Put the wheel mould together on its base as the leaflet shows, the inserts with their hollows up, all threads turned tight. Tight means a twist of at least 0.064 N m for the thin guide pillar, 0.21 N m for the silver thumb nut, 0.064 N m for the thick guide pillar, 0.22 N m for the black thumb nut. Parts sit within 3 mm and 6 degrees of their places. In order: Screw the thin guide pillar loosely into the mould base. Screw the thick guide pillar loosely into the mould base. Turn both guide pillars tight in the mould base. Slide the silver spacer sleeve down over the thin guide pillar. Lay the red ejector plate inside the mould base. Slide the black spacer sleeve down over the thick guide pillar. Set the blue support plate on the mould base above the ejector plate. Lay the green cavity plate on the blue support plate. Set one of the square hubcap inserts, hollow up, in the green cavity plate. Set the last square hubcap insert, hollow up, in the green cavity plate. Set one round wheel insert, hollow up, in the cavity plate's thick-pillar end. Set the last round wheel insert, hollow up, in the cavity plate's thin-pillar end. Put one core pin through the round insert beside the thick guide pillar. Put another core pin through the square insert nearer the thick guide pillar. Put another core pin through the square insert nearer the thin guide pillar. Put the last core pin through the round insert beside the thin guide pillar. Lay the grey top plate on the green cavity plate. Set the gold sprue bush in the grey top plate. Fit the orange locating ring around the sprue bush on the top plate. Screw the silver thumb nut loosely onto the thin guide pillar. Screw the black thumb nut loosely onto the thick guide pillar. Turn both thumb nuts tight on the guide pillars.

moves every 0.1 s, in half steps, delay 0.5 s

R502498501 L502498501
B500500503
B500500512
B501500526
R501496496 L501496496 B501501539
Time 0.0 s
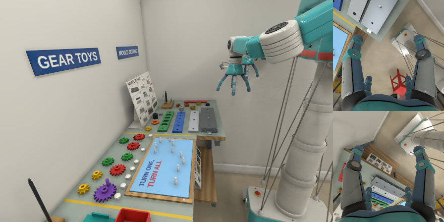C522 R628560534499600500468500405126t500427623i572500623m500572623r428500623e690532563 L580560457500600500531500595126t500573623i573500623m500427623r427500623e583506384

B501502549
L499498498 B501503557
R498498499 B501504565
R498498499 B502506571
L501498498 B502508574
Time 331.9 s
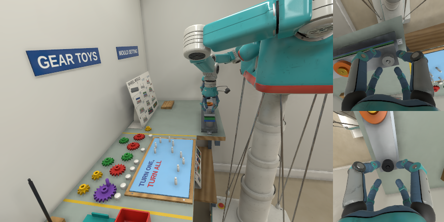C522 R562576527500600500454500589062t500462623i537500623m500537623r463500623e622525568 L553586464501600500544500410055t500534623i534500624m500466623r466500623e525502404

L456434437498462499500
R500498500500500500500 L466446453498472499500
L478462467500480500500
R502498501 L488480484500490500500
L497492495
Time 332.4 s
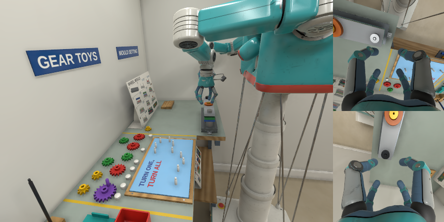C522 R560560528500600499425500566064t500461623i539500623m500539623r461500623e618515572 L542568450500600501580501440060t500536623i537500624m500463623r464500623e515490387

hold
hold
hold
hold
L500498500
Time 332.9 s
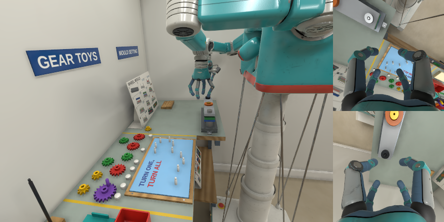C522 R560560528500600499425500566064t500461623i539500623m500539623r461500623e618515572 L537560442500600500589500454060t500536623i537500624m500463623r464500623e512484377

hold
hold
hold
hold
hold
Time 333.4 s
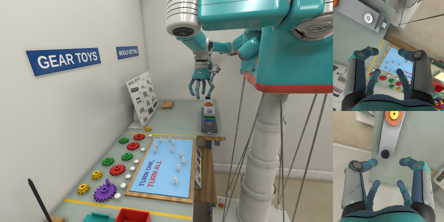C522 R560560528500600499425500566064t500461623i539500623m500539623r461500623e618515572 L537560442500600500588500453060t500536623i537500624m500463623r464500623e512484377

hold
hold
hold
hold
hold
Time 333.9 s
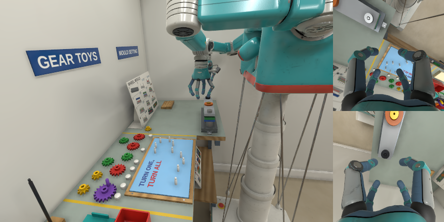C522 R560560528500600499425500566064t500461623i539500623m500539623r461500623e618515572 L537560442500600500588500453060t500536623i537500624m500463623r464500623e512484377

done
